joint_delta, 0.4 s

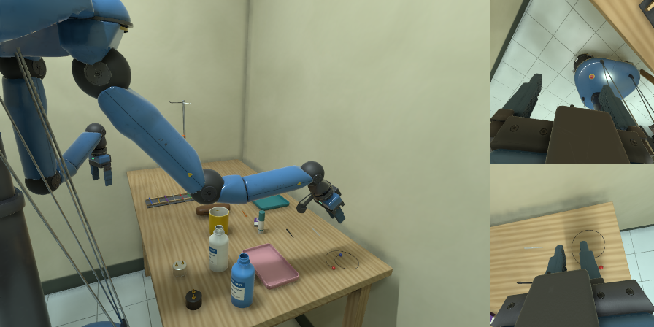R joints 39 32 68 7 -62 -10, 621 -628 164, 54 -31 -79, -50 -87 0, 25. L joints 28 -8 123 0 -115 -28, 339 352 124, 0 0 -100, 0 -100 0, 94. Torso joints 705. Base. Camera -264 -825 631, 79 52 -32, 56 -82 4

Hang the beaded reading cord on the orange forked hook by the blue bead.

R499500503499497501500 L500501502500497500500 T494
